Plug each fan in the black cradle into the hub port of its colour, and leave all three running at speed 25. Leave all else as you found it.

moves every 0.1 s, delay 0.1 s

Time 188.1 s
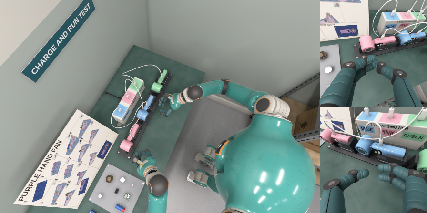C570 R505724334435575490501514599019t500481629i512518631m488517630e595724368 L477715269461576553569486571000t500504644i512496646m488494646e503718180

R511483511496500492500
hold
hold
R500500500
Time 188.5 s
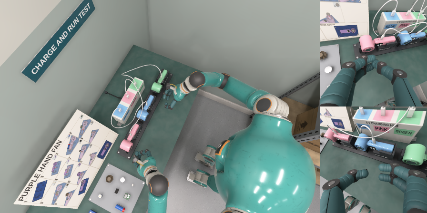C570 R509718338442580486502519598020t500481629i512518631m488518630e593720370 L477715269461576553569486571000t500504644i512496646m488494646e503718180

hold
hold
hold
hold
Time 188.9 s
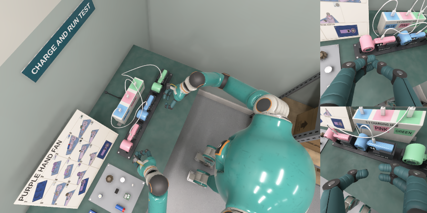C570 R509718338442580486502518598020t500481629i512518631m488518630e593720371 L477715269461576553569486571000t500504644i512496646m488494646e503718180

hold
hold
hold
hold
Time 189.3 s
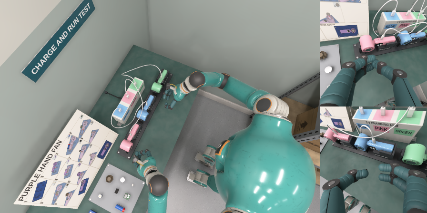C570 R509718338442580486502518598020t500481629i512518631m488518630e593720371 L477715269461576553569486571000t500504644i512496646m488494646e503718180

hold
hold
hold
hold
